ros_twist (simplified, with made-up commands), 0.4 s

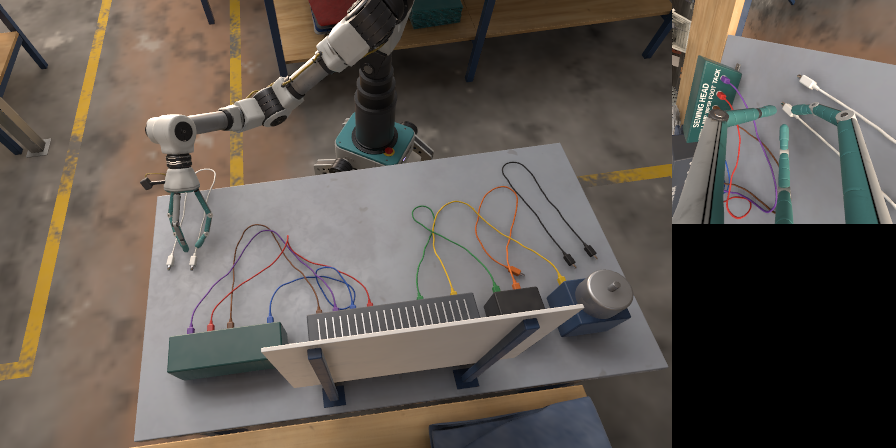R -116 -889 52, 32 -64 -70, -31 63 -71, 27, tips 0 -20 199, 17 10 199, -18 10 199. Base. Camera 505 -1121 1039, -27 40 -87, 88 47 -6

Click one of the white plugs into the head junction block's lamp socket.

twist: {linear: {x: 0.000, y: -0.001, z: -0.005}, angular: {x: 0.00, y: 0.00, z: 0.00}}
gripper: {position: 0.027}
thumb: {thumb_x: 0.000, thumb_y: 0.000, thumb_z: 0.000}
index: {index_x: 0.000, index_y: 0.000, index_z: 0.000}
middle: {middle_x: 0.000, middle_y: 0.000, middle_z: 0.000}
cmd_vel: {linear: {x: 0.000, y: 0.000}, angular: {z: 0.000}}
